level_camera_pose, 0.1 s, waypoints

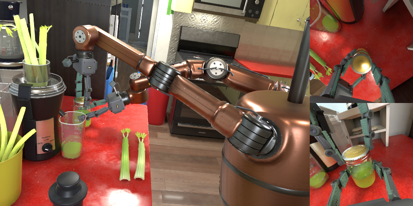R -246 508 973, -89 38 -26, -28 0 96, 78. L -248 437 972, -1 100 0, -62 0 78, 72. Camera 569, 6 39 92, 99 -15 0
R439627493411538474472500596078 L438609493499600500438500578072

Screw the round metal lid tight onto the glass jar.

R438627493411538474472500596069 L438609493500600499438500578064
